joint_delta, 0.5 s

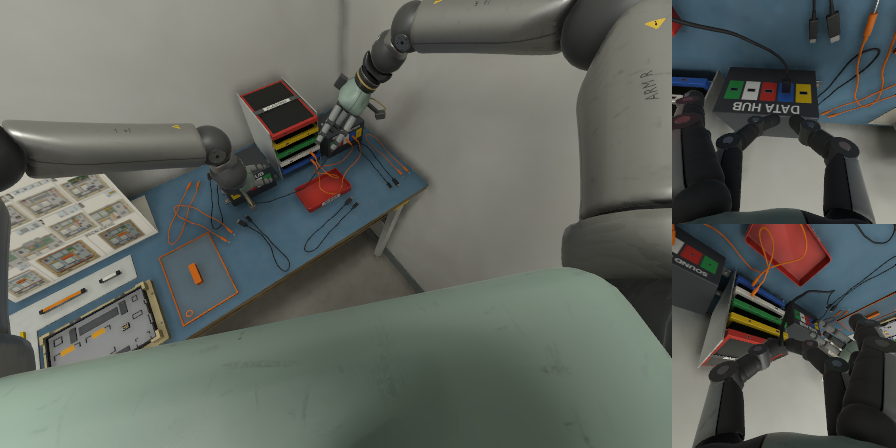R joints 106 30 -124 75 -33 31 -9, 696 -110 285, 16 52 -84, -94 35 3, 5, tips 0 -14 143, 23 77 145, 0 9 144, -23 87 141. L joints 92 27 -121 95 -57 -34 86, 641 195 143, 52 17 -84, -35 94 -2, 9, tips 0 15 144, 23 -89 139, 0 -12 145, -23 -92 137. Torso joints 889. Base. Camera 120 -12 757, 47 -9 -88, -19 -98 0

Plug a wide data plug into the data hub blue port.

R500499500500500499501495t500533479i500500500m500453455r500502498 L507502507509483507508509t500504501i500487490m500495501r500490492 B500500500
